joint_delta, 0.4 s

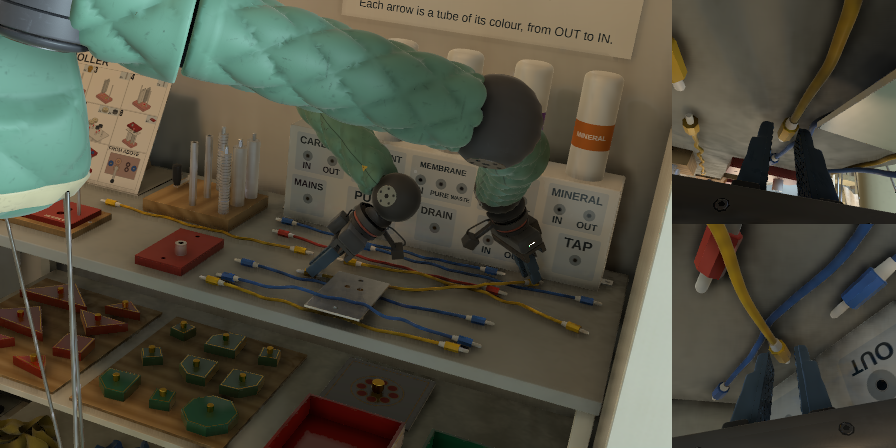R joints 77 24 -109 68 53 -50 76, 1012 -153 868, 51 -8 -86, 16 99 0, 20. L joints 79 15 -117 85 -80 94 28, 642 36 862, -47 44 -76, -68 -73 0, 21. Torso joints 859. Base. Camera -171 -1197 1535, 53 77 -37, 84 -53 9

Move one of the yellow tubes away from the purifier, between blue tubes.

R494496502492496503500500 L496498499494497498497500 B500500500
